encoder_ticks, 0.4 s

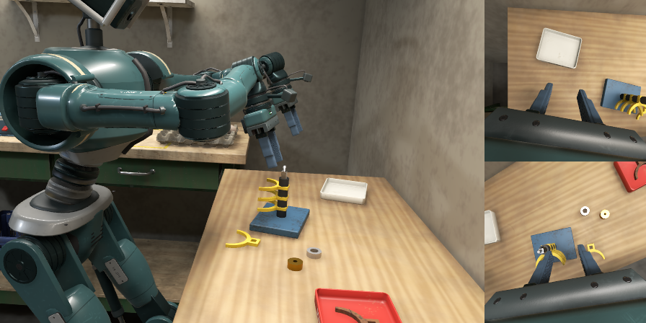R joints 92 10 -81 100 -108 100 94, 454 22 181, 36 -4 -93, -13 -99 -1, 48. L joints 74 71 -58 112 -102 85 31, 487 339 194, 43 -6 -90, -12 -99 0, 48. Torso joints 390. Base. Camera 539 -948 441, -16 95 -27, 98 17 4
3095,2166,1123,3182,822,3188,3114,48,2887,2858,1388,3319,889,3019,2398,48,390,0,0,2048

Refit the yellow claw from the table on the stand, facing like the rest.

3077,2326,1053,3355,817,3125,3148,48,2894,2861,1376,3319,890,3012,2398,48,391,0,0,2048
